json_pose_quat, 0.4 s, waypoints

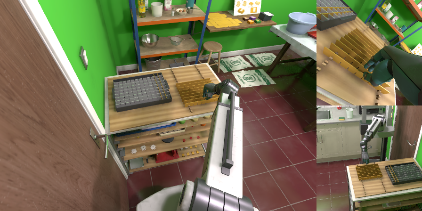R 633 -255 959, 7 0 -100, 99 7 7, 7, tips 15 36 122, 24 59 122, 6 58 122, -9 31 78, -18 32 70. Base. Head -10 50. Camera 29 157 1673, 63 -11 -77, -17 -99 0
{"arm": {"position": [0.633, -0.255, 0.959], "rotation": [0.025, 0.680, 0.732, 0.023], "gripper": 0.007, "thumb": [0.015, 0.036, 0.122], "index": [0.024, 0.059, 0.122], "middle": [0.006, 0.058, 0.122], "ring": [-0.009, 0.031, 0.078], "little": [-0.018, 0.032, 0.070]}, "base": [0.000, 0.000, 0.000], "head": [-0.170, 0.878]}

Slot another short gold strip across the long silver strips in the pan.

{"arm": {"position": [0.634, -0.255, 0.928], "rotation": [0.025, 0.683, 0.729, 0.023], "gripper": 0.008, "thumb": [0.014, 0.036, 0.122], "middle": [0.006, 0.059, 0.122], "ring": [-0.008, 0.031, 0.078], "little": [-0.018, 0.032, 0.071]}}
